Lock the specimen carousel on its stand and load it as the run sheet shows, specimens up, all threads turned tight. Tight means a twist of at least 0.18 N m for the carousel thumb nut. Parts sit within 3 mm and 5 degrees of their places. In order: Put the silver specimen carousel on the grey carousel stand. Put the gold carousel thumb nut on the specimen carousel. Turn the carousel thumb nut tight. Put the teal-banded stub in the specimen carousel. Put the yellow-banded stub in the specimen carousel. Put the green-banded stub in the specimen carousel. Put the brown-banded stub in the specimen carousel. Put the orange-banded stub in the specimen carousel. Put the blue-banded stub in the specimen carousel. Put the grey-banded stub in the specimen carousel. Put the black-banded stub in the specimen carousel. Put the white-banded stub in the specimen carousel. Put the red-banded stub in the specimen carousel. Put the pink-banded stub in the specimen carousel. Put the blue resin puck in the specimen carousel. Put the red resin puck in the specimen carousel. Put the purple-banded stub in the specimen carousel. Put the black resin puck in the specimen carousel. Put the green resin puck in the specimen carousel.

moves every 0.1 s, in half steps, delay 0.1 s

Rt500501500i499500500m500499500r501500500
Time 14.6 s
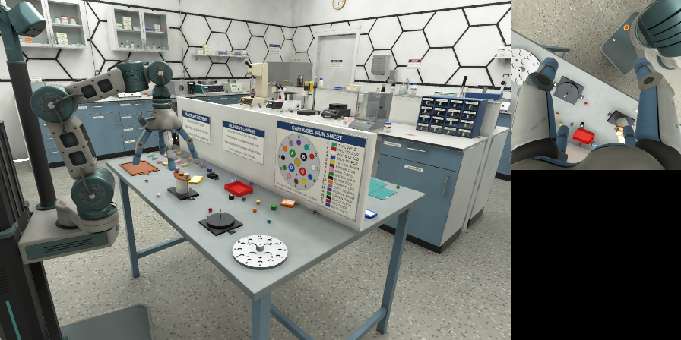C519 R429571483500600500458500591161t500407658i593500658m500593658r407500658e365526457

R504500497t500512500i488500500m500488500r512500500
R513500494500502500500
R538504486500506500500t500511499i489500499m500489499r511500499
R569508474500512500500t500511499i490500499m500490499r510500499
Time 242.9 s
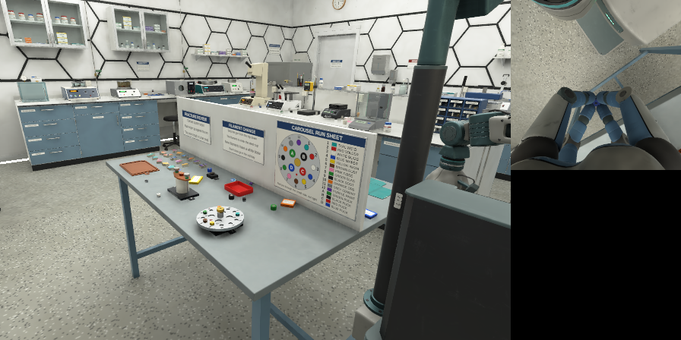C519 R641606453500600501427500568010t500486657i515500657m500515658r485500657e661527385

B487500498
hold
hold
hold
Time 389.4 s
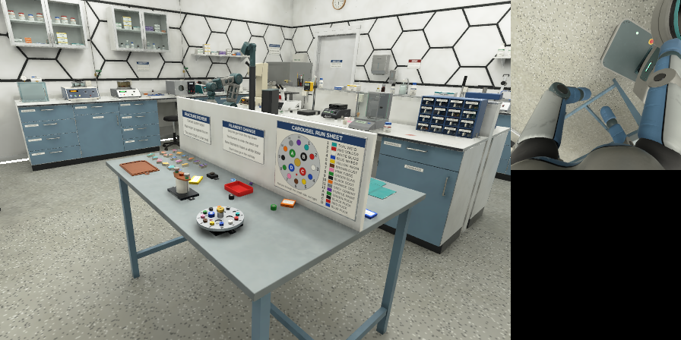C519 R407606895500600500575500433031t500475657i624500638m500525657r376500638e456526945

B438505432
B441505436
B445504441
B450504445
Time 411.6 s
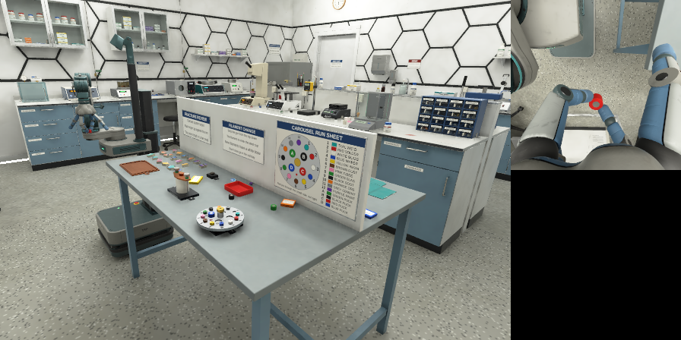C519 R241597710500600501493501400020t500481657i617500644m500519657r383500644e209526774

B507500509
B513500516
B519500525
B525501533
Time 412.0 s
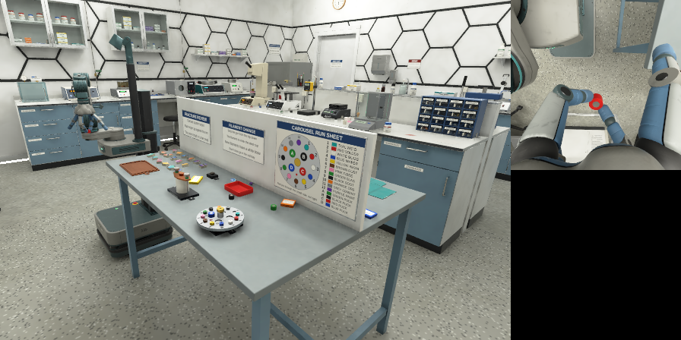C519 R240597708500600500494500400020t500481657i617500644m500519657r383500644e207526771

B531501541
R500500498 B536502547
B541502552
R502500500 B545503557
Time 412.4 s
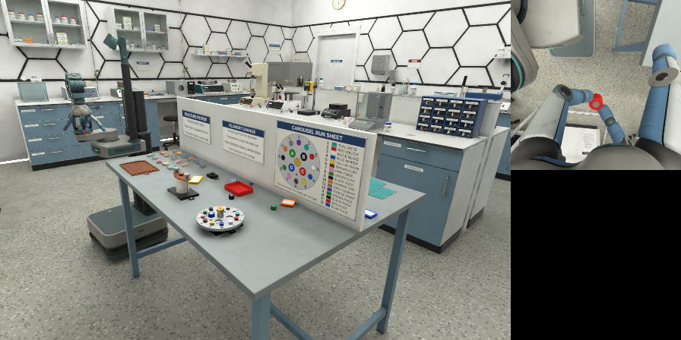C519 R240597698500600500505500400020t500481657i617500644m500519657r383500644e201526758

B550504562
B554504567
B558505569
B562505572
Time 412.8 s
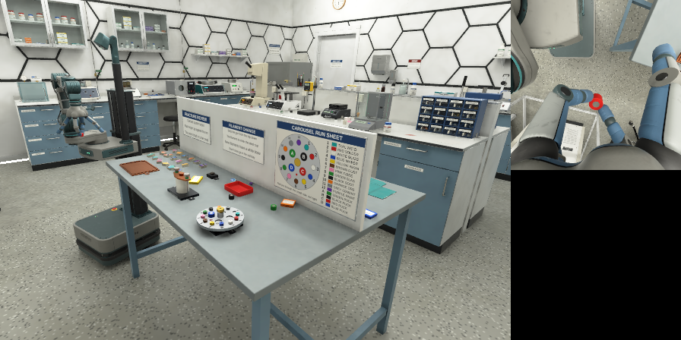C519 R243597682500600500522500403020t500481657i617500644m500519657r383500644e193526734

B565506574
B567506576
B569506578
B571506578
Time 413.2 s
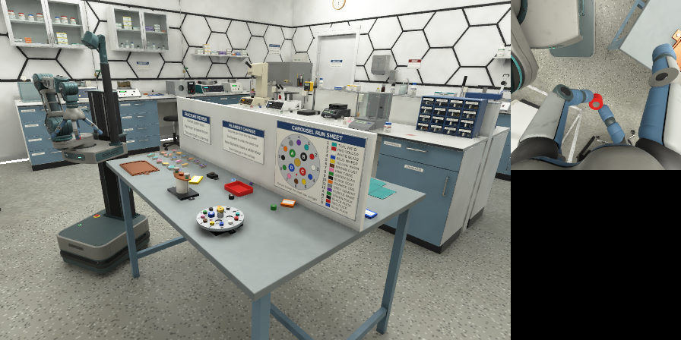C519 R250597662500600501544501410020t500481657i617500644m500519657r383500644e190526701

B572507580
B572507581
B572507579
B572506578
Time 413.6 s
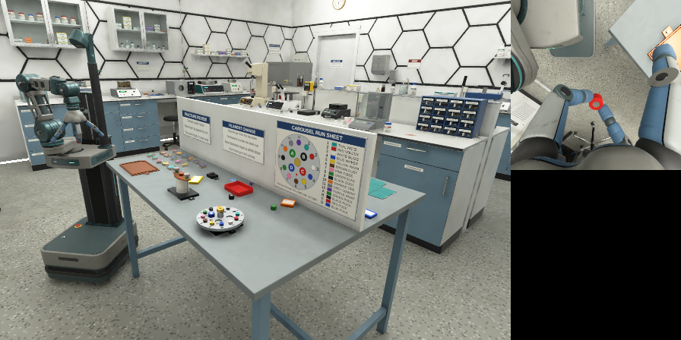C519 R264597643500600500566501425020t500481657i617500644m500519657r383500644e196526665

B571506578
B570506578
B568506576
B565506573
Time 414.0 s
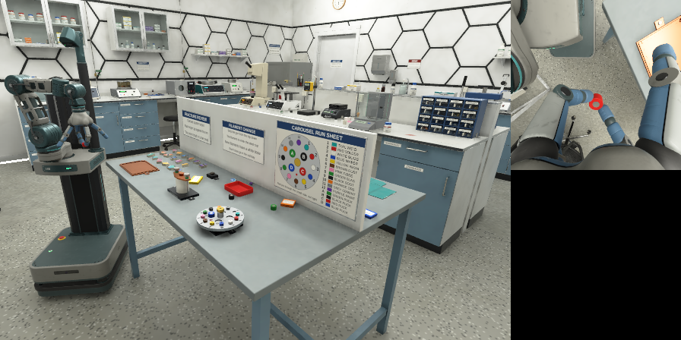C519 R281597627500600500582501443020t500481657i617500644m500519657r383500644e209526631

B563505569
B560505564
B556504560
B552504556
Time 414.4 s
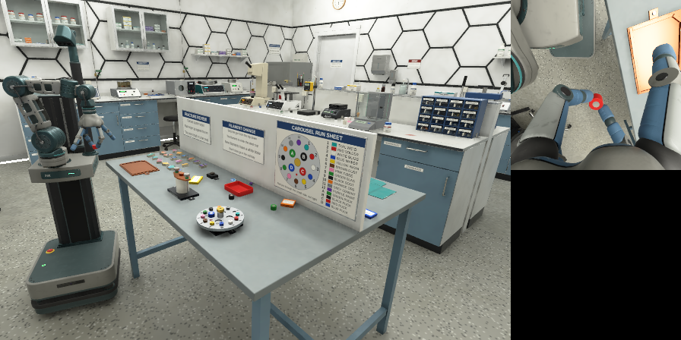C519 R300597617499600500593501463020t500481657i617500644m500519657r383500644e229526605

B548503550
B543503544
B538502538
B533502532
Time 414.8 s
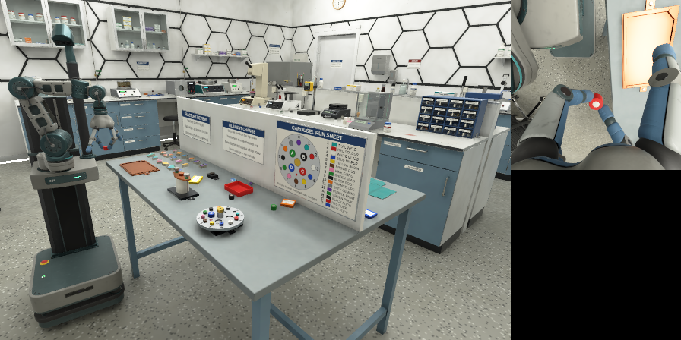C519 R315597612499600500598501480020t500481657i617500644m500519657r383500644e248526589

B528501526
B522501519
B516501512
R498500498 B511501508
